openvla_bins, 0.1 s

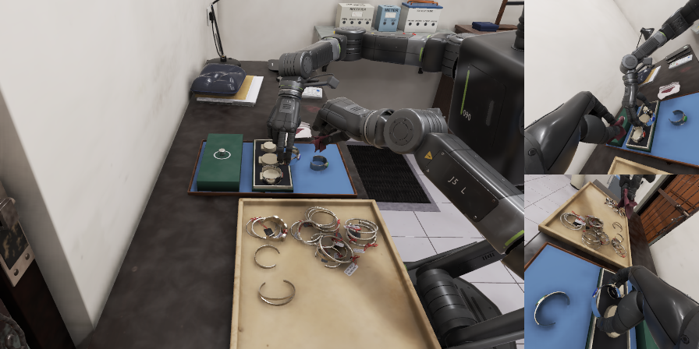R 68 -61 957, -3 83 56, -27 53 -80, 65, tips 15 7 125, 24 87 126, 6 88 125, -10 42 57, -22 41 51. L 130 -79 750, -35 41 84, 46 86 -23, 0, tips 15 -38 125, 16 -54 126, 6 -45 63, -10 -43 56, -22 -42 51. Base. Camera 543, 2 -83 -55

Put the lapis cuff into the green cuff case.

120 125 132 128 120 121 133 128 128 128 128 128 128 128 128 128 128 128 128 128 128 128 128 128 128 128 128 128 0 128 128 128 128 128 128 128 128 128 128 128 128 128 128 128 128 128 128
